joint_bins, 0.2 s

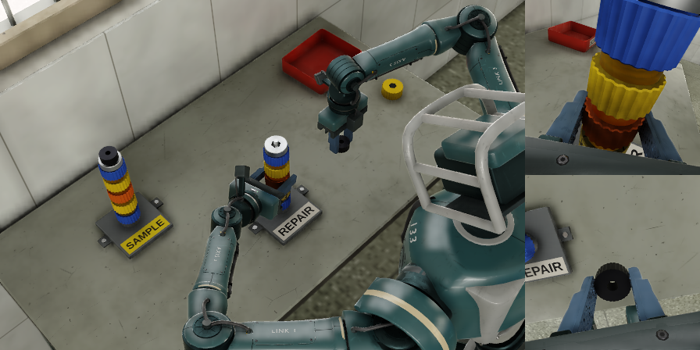R joints 114 41 -102 109 -71 89 -107, 417 -153 148, 0 0 -100, -12 -99 0, 37. L joints 91 43 -105 100 -8 25 -90, 483 -10 125, 10 -96 -27, -99 -10 1, 55. Torso joints 243. Base. Camera -141 746 1375, 41 -46 -79, -78 -62 -4

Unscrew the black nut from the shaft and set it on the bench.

112 133 116 138 108 110 161 0 136 129 127 130 128 129 135 104 128 128 128 128
